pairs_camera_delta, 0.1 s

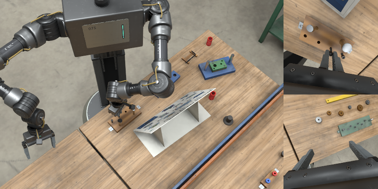R -461 256 1461, -3 80 60, -80 33 -49, 110. L -128 103 1773, -1 48 88, -55 73 -41, 12. Base. Camera 1679, 1 -48 -88

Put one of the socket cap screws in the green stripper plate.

R: position x=+0 y=+0 z=+0 | L: position x=+10 y=-18 z=-32 rotation rx=+0.0 ry=-0.7 rz=-1.3 grip=-12 | base forward=+0 left=+0 turn_left=+0.0
